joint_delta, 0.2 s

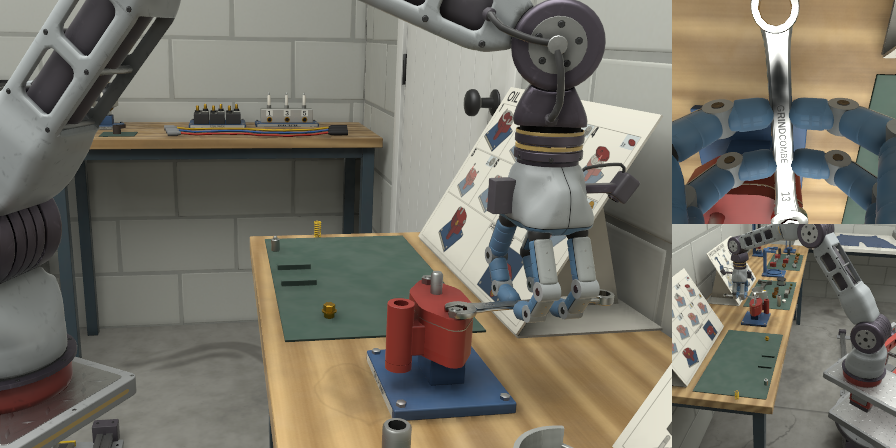R joints 80 33 79 0 67 62, 429 -623 87, 1 -1 -100, -79 -62 0, 8, tips 19 -13 129, 18 11 130, -18 12 130, -18 -13 130. Torso joints 231. Camera -215 -723 343, 87 42 -26, 44 -90 2

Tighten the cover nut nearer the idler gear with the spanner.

R505504494499502540492t500506497i498490495m498489494r498512493
